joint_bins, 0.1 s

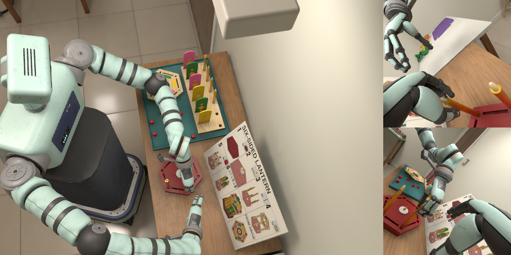R joints 101 47 -127 58 -142 -73 -87, 584 -162 200, -3 32 -95, 7 94 32, 81, tips 13 -10 103, 18 89 104, 3 90 105. L joints 64 20 -52 81 74 -74 28, 531 -60 132, 1 0 -100, -57 82 0, 18, tips 12 -24 105, 20 -55 106, 5 -54 105. Torso joints 269. Base. Camera 601 -368 1439, -7 38 -92, 97 23 2

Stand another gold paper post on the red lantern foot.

128 128 128 128 128 128 128 255 128 128 128 128 128 128 128 128 128 128 129 128 129 129 127 129 62 128 130 128 128 128 128 128 127 128 128 128 128 128
